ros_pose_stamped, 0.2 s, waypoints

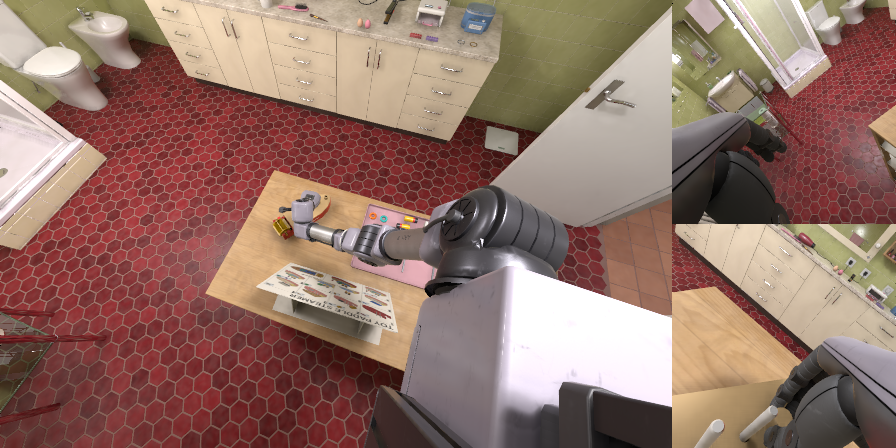R 475 -481 62, 6 -2 -100, 21 -98 3, 15, tips 15 30 125, 21 59 127, 5 60 125, -12 43 55, -28 40 51. L 242 294 698, 0 0 -100, -100 0 0, 96, tips 15 12 123, 26 -105 124, 5 -106 125, -16 -106 122, -40 -102 103. Base. Head -69 65. Camera 181 -56 980, 15 -39 -91, -94 -35 0
right_pose: {position: {x: 0.4753, y: -0.4807, z: 0.0621}, orientation: {x: 0.994, y: 0.106, z: 0.031, w: 0.014}}
right_gripper: {position: 0.0145}
right_thumb: {thumb_x: 0.0152, thumb_y: 0.0301, thumb_z: 0.1245}
right_index: {index_x: 0.0215, index_y: 0.0592, index_z: 0.1266}
right_middle: {middle_x: 0.0050, middle_y: 0.0602, middle_z: 0.1253}
right_ring: {ring_x: -0.0118, ring_y: 0.0427, ring_z: 0.0555}
right_little: {little_x: -0.0277, little_y: 0.0400, little_z: 0.0506}
left_pose: {position: {x: 0.2419, y: 0.2937, z: 0.6979}, orientation: {x: -0.707, y: 0.707, z: 0.000, w: 0.000}}
left_gripper: {position: 0.0960}
left_thumb: {thumb_x: 0.0150, thumb_y: 0.0120, thumb_z: 0.1231}
left_index: {index_x: 0.0259, index_y: -0.1054, index_z: 0.1244}
left_middle: {middle_x: 0.0050, middle_y: -0.1062, middle_z: 0.1253}
left_ring: {ring_x: -0.0161, ring_y: -0.1064, ring_z: 0.1217}
left_little: {little_x: -0.0397, little_y: -0.1020, little_z: 0.1032}
base: {forward: 0.0000, left: 0.0000, turn_left: 0.000}
head: {pan: -1.209, tilt: 1.140}

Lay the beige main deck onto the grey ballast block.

right_pose: {position: {x: 0.4752, y: -0.4806, z: 0.0623}, orientation: {x: 0.994, y: 0.106, z: 0.031, w: 0.014}}
right_gripper: {position: 0.0170}
right_thumb: {thumb_x: 0.0152, thumb_y: 0.0286, thumb_z: 0.1246}
right_index: {index_x: 0.0215, index_y: 0.0604, index_z: 0.1265}
right_middle: {middle_x: 0.0050, middle_y: 0.0612, middle_z: 0.1252}
right_ring: {ring_x: -0.0116, ring_y: 0.0425, ring_z: 0.0557}
right_little: {little_x: -0.0275, little_y: 0.0398, little_z: 0.0508}
left_pose: {position: {x: 0.2415, y: 0.2936, z: 0.6977}, orientation: {x: -0.707, y: 0.707, z: 0.000, w: 0.000}}
head: {pan: -1.207, tilt: 1.140}
